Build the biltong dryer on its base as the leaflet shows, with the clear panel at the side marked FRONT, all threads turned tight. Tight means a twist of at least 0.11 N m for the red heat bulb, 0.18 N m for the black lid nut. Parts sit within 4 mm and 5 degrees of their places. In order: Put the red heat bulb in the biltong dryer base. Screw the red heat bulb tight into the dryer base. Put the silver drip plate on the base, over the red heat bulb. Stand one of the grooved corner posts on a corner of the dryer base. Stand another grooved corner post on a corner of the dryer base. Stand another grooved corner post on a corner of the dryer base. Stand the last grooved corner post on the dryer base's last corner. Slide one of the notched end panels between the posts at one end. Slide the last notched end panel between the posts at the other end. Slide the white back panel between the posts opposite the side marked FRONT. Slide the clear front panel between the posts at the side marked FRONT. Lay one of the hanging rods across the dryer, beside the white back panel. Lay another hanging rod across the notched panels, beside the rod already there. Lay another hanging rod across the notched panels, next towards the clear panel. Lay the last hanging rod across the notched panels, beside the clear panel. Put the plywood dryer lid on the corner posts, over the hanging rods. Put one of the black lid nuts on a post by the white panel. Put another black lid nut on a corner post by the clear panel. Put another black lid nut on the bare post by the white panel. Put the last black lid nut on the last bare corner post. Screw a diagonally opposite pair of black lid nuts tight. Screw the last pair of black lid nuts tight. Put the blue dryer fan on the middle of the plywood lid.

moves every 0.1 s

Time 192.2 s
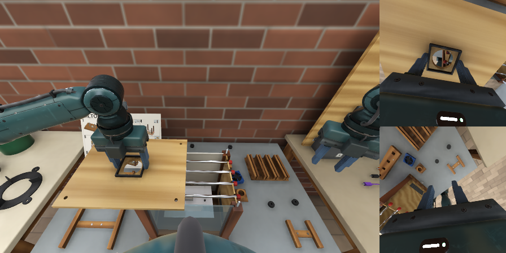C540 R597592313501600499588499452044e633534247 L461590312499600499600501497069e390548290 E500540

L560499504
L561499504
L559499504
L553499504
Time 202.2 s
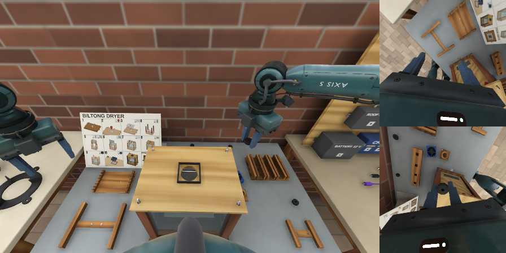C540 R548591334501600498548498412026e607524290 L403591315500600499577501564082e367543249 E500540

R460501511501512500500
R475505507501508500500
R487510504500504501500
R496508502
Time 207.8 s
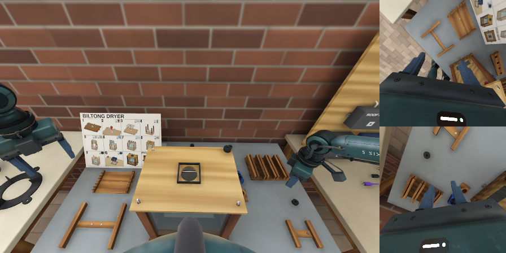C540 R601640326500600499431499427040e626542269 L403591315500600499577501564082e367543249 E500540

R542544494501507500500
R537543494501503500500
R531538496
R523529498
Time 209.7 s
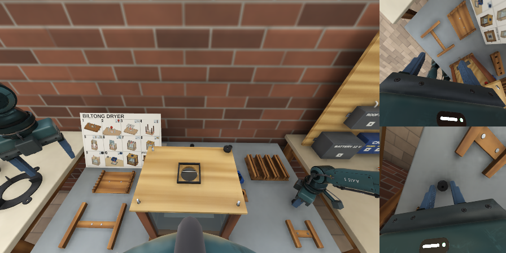C540 R619677323500600499428499430036e618564275 L403591315500600499577501564082e367543249 E500540

R500510500
R500503500
hold
R500500500500500500480
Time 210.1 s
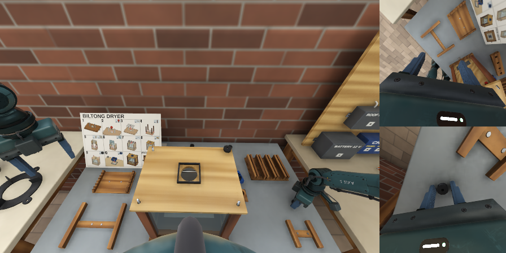C540 R619679323500600499428499430036e617566276 L403591315500600499577501564082e367543249 E500540

hold
hold
hold
hold
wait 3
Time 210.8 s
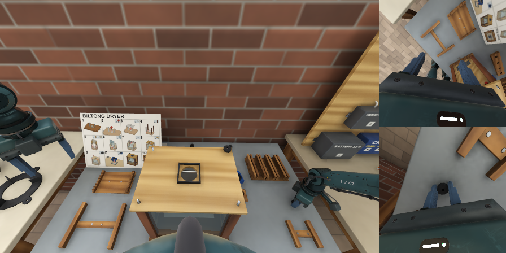C540 R619679323500600499428499430026e617565276 L403591315500600499577501564082e367543249 E500540

R500486500
R499470500
R495456498500495500500
R490447496500490500500
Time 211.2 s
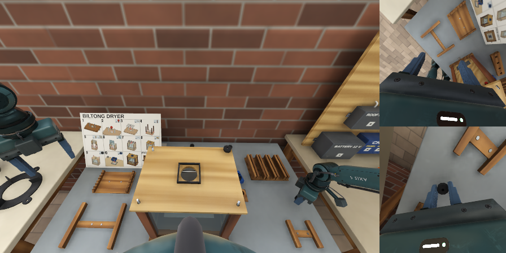C540 R619668322500600500431500428026e622557272 L403591315500600499577501564082e367543249 E500540

R485442495500486500500
R482442493499482500500
R480442493499481500500
R480443493499481501500
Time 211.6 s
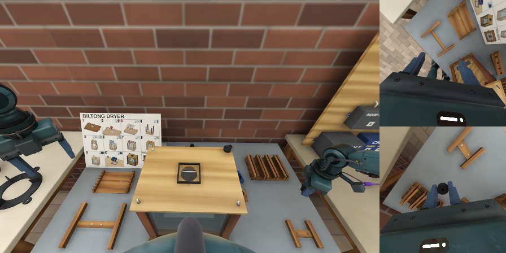C540 R612645320500600500447500415026e630545260 L403591315500600499577501564082e367543249 E500540

R480442493499480501500
R480442493499480500500
R480442493499480500500
R479443493499480500500
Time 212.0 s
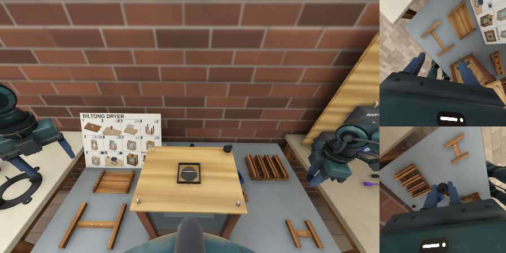C540 R604620318500600500474500404026e633540251 L403591315500600499577501564082e367543249 E500540

R475445491499479500500
R469448489499478500500e499488500
R459459486499478500500
R451472483499477500500
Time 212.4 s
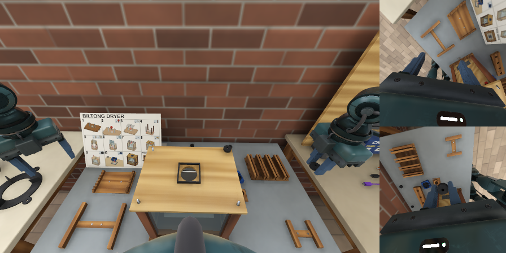C540 R592596314500600500505500400026e633536251 L403591315500600499577501564082e367543249 E500540

R444485480499478501500
R442494480499480501500
R441499480499480501500e484485536
R441500479499480501500
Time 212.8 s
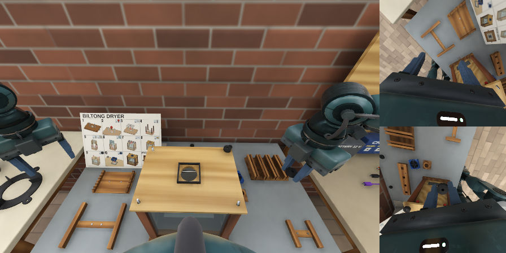C540 R565591304500600499540499408026e628531264 L403591315500600499577501564082e367543249 E500540

R441500479500481501500
R442500480500481501500
R450501482499483501500
R460502486499487501500e468490533
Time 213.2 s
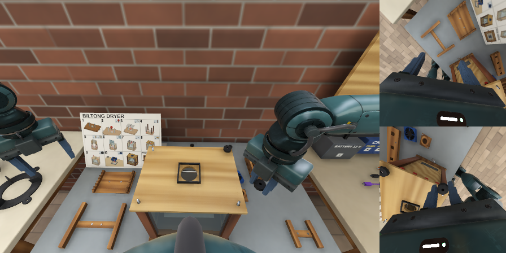C540 R541591295500600499563499422026e615525283 L403591315500600499577501564082e367543249 E500540

R473506491500492501500
R486509495500496501500
R495507498
R499503500500499500500
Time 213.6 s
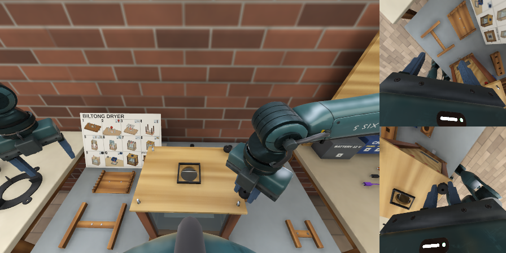C540 R534594293499600499569500428026e608525289 L403591315500600499577501564082e367543249 E500540

hold
hold
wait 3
R499501499
R499503498
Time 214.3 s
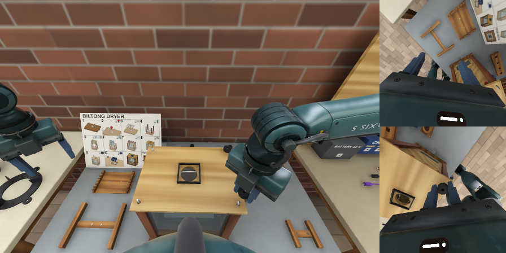C540 R533594293500600499569500428025e608525290 L403591315500600499577501564082e367543249 E500540

R498504498
R498504498
R498505498
R498505498
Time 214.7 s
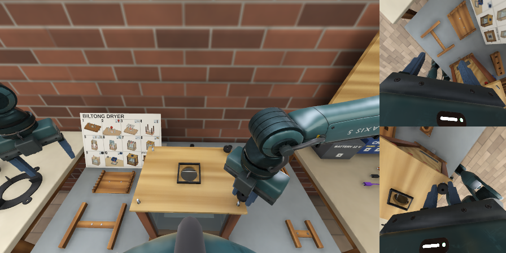C540 R533596292500600499569500428025e607526291 L403591315500600499577501564082e367543249 E500540

R498504498
R498504498
R498505498
R499505499
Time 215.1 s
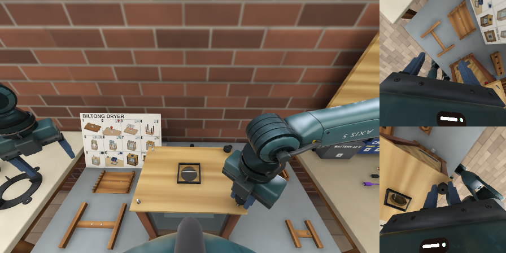C540 R532598291500600499570500428025e606527292 L403591315500600499577501564082e367543249 E500540

R500505500
R500505500
R500506500
R500506500
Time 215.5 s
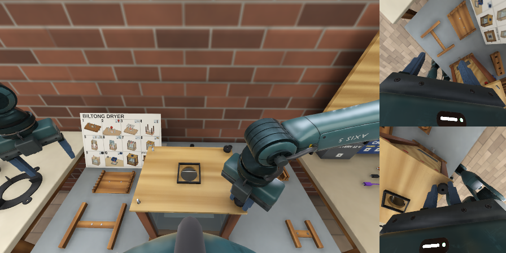C540 R532600291499600499570500428025e606528292 L403591315500600499577501564082e367543249 E500540

R500505500
R500505500
R500504500
R500502500
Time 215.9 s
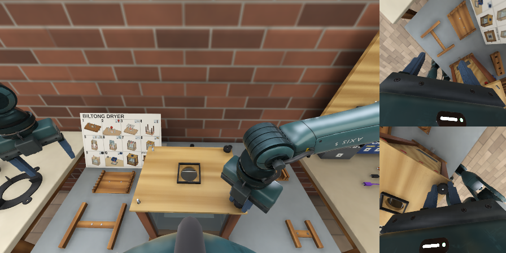C540 R532602291499600499570500428026e605529293 L403591315500600499577501564082e367543249 E500540

R500500500
hold
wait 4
R500500500500500500515
hold
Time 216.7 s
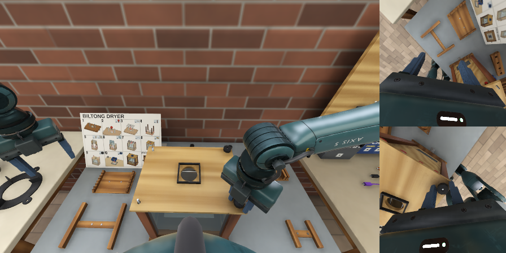C540 R532602291500600499570500428036e605529293 L403591315500600499577501564082e367543249 E500540

hold
hold
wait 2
R500486500
R500472500
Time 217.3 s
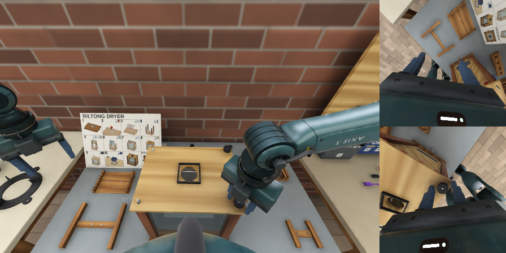C540 R532600291499600499570500428040e606528292 L403591315500600499577501564082e367543249 E500540

R500471500
R500477500
R500487501
hold
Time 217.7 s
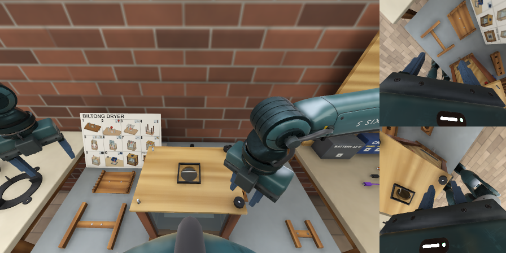C540 R532590291500600499569500428040e607523290 L403591315500600499577501564082e367543249 E500540

R500500500
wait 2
B499499504
B496496512
B493493521
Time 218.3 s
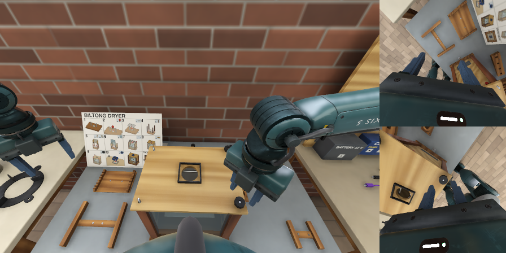C540 R532590291500600499569500428040e606523290 L403591314500600499577501564082e367543248 E500540

B490490530
B487488538
B484485546
B483482552
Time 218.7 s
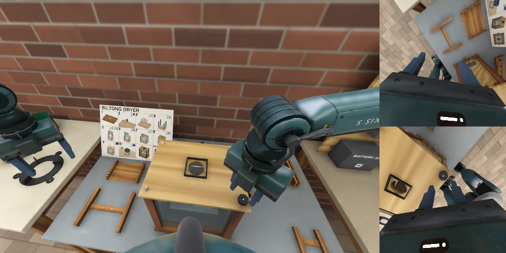C540 R532590291500600499569499428040e607523290 L403591314500600499577501564082e367543249 E500540

B481480558
B479478565
B477476570
B476475574
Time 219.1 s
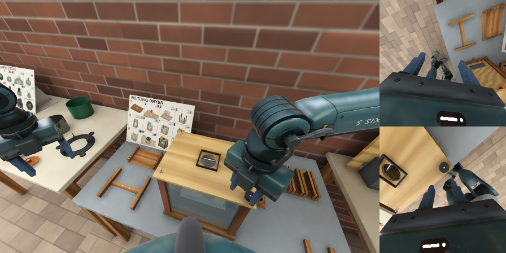C540 R532590291500600499569499428040e607523290 L403591315500600499577500564082e367543249 E500540

B476474577
B475473579
B474472580
B474472581
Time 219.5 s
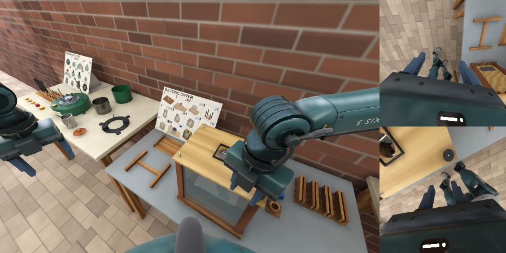C540 R532590291500600499569499428040e607523290 L403591315500600499577500564082e367543249 E500540

B475472581
B475473580
B475474577
B476475575
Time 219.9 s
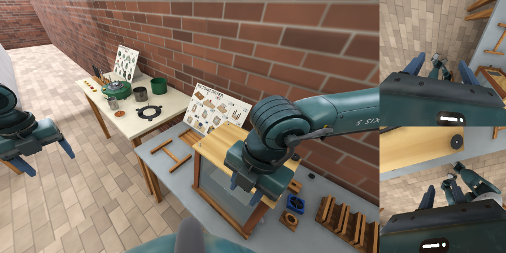C540 R532590291500600499569499428040e606523290 L403591315500600499577500564082e367543249 E500540

B478476570
B479478566
B480480560
B482482553
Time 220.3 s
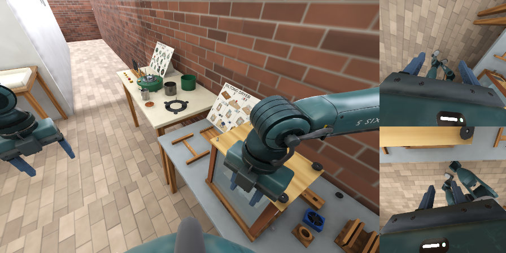C540 R532590291500600499569500428040e606523290 L403591315500600499577500564082e367543249 E500540

B485485546
B488487539
B490490531
B492493523
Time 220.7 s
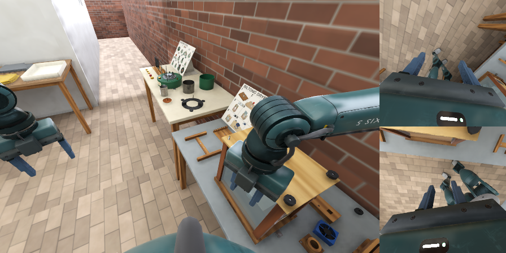C540 R532590291500600499569500428040e606523290 L403591315500600499577500564082e367543249 E500540

B495496514
hold
hold
hold
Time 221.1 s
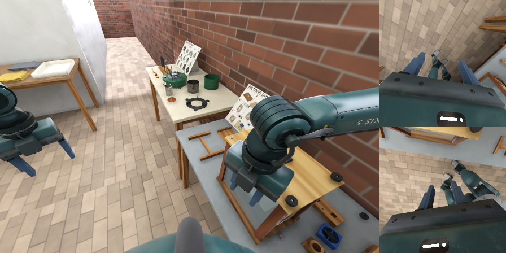C540 R532590291500600499569500428040e606523290 L403591315500600499577501564082e367543249 E500540

hold
hold
R513500502501501499500
R528501504502503498500
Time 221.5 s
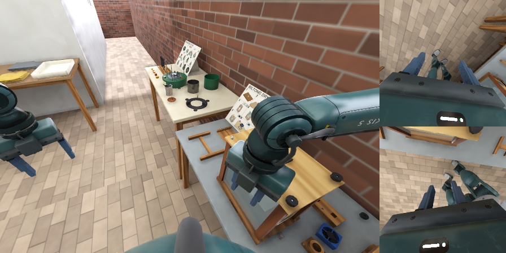C540 R534590291500600500569500428040e608524289 L403591315500600499577501564082e367543249 E500540

R543501505503504497500
R553501506504504495500
R558501506504505495500
R559501507504505495500
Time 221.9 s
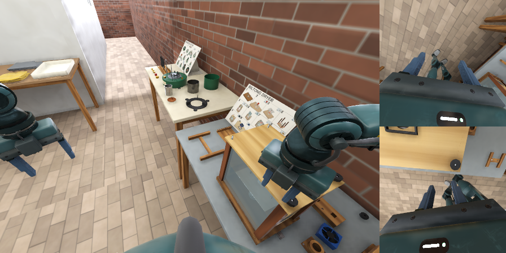C540 R552590294505600504565500424040e624529270 L403591315500600499577501564082e367543249 E500540

R560501507504506494500
R560501507504506494500
R560501507504505494500
R560501507504505494500
